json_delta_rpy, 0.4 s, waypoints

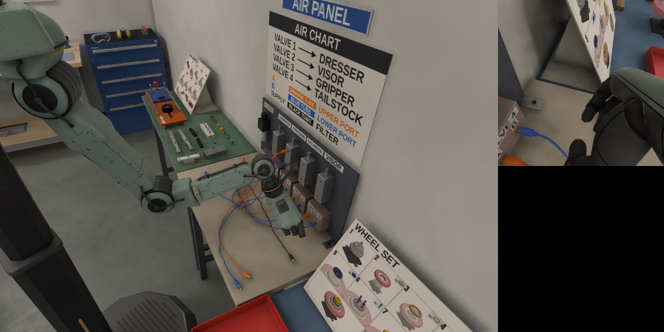R 530 -453 93, 43 -1 -90, -50 -84 -22, 16, tips 22 32 129, 23 82 131, 8 52 89, -14 49 80. Base. Camera -123 -789 889, 61 52 -60, 65 -76 1

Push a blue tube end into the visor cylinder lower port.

{"arm": {"position": {"x": -155.3, "y": 48.2, "z": 11.6}, "rotation": {"roll": -4.2, "pitch": 6.6, "yaw": -20.6}, "thumb": {"thumb_x": 0.1, "thumb_y": -0.9, "thumb_z": -0.3}, "index": {"index_x": 0.7, "index_y": -0.1, "index_z": -0.4}, "middle": {"middle_x": 0.0, "middle_y": 0.4, "middle_z": -0.3}, "ring": {"ring_x": 0.0, "ring_y": 0.0, "ring_z": 0.1}}}
